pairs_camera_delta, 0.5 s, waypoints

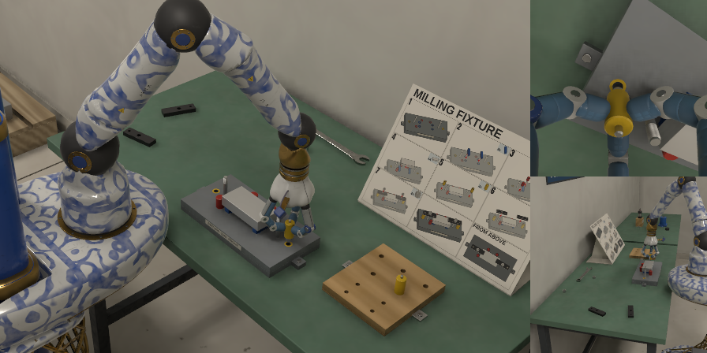R 51 112 1740, -4 79 61, -67 -47 57, 16, tips 0 -16 131, 14 8 131, -14 7 132. Base. Camera 1196, 4 -80 -60

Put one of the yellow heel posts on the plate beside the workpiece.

position x=+0 y=+10 z=+8 rotation rx=-0.4 ry=+0.1 rz=+0.1 grip=-15 thumb thumb_x=+0 thumb_y=+5 thumb_z=-3 index index_x=-9 index_y=-3 index_z=-5 middle middle_x=+9 middle_y=-4 middle_z=-5 | base forward=+0 left=+0 turn_left=+0.0
